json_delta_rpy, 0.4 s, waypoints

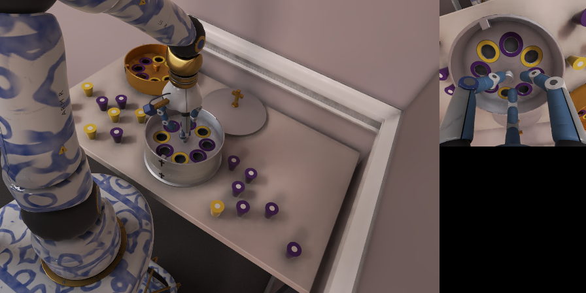R 387 2 106, 1 0 -100, 69 73 0, 29, tips 0 -22 146, 19 11 146, -19 11 146. Base. Camera -44 -277 664, 60 23 -77, 51 -85 14

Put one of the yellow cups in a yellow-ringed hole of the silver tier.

{"arm": {"position": {"x": -61.0, "y": 144.2, "z": 11.5}, "rotation": {"roll": 0.4, "pitch": 0.2, "yaw": -24.1}, "grip": 0.30, "thumb": {"thumb_x": 0.0, "thumb_y": -7.1, "thumb_z": 0.0}, "index": {"index_x": 6.1, "index_y": 4.0, "index_z": 0.0}, "middle": {"middle_x": -5.4, "middle_y": 3.5, "middle_z": 0.0}}}
